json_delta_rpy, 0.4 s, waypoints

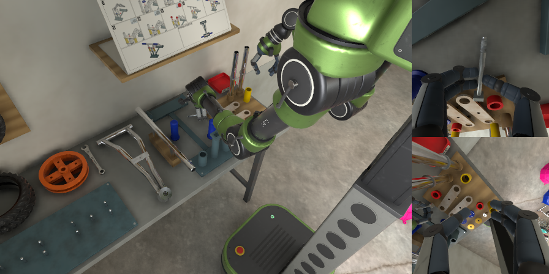R 462 -222 210, -3 -3 -100, -68 -73 4, 36, tips 0 -27 145, 12 26 146, -12 26 146. L 592 6 5, -7 -12 -99, 83 -56 1, 4, tips 0 11 129, 12 -10 130, -12 -10 130. Base. Camera -62 656 960, 44 -46 -77, -69 -72 4

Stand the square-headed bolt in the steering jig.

{"right": {"position": {"x": 0.0, "y": -0.1, "z": -0.1}, "thumb": {"thumb_x": 0.0, "thumb_y": 0.1, "thumb_z": -0.2}, "index": {"index_x": 0.0, "index_y": -0.5, "index_z": -0.2}, "middle": {"middle_x": 0.0, "middle_y": 0.0, "middle_z": -0.2}}, "left": {"position": {"x": 0.1, "y": 0.5, "z": 14.0}, "grip": 0.00, "thumb": {"thumb_x": 0.0, "thumb_y": -3.5, "thumb_z": -1.9}, "index": {"index_x": 0.0, "index_y": 2.9, "index_z": -1.5}, "middle": {"middle_x": 0.0, "middle_y": 2.9, "middle_z": -1.2}}, "base": {"forward": 0.1, "left": -0.3, "turn_left": 0.0}}
